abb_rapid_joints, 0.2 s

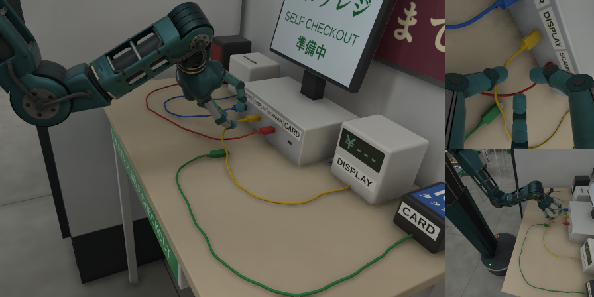R joints 21 19 102 36 -107 53, 567 -108 73, 61 -15 -78, 21 -92 34, 33, tips 0 -25 152, 19 11 152, -23 13 152. Torso joints 702. Base. Camera 97 -677 426, 53 67 -51, 80 -60 5
MoveAbsJ [21.0,18.5,101.7,36.0,-106.6,53.3], vmax, fine, tool0;
g_MoveTo 32.8;
Set_thumb [0.0,-24.9,152.1];
Set_index [19.4,11.2,151.5];
Set_middle [-23.2,13.4,152.2];
Set_torso [702.3];
Set_base [0.0,0.0,0.0];

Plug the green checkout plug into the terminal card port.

MoveAbsJ [26.2,9.1,112.5,38.1,-105.6,49.3], vmax, fine, tool0;
g_MoveTo 31.9;
Set_thumb [0.0,-24.7,152.1];
Set_index [20.4,11.7,152.1];
Set_middle [-21.3,12.6,152.2];
Set_base [0.1,0.0,0.0];
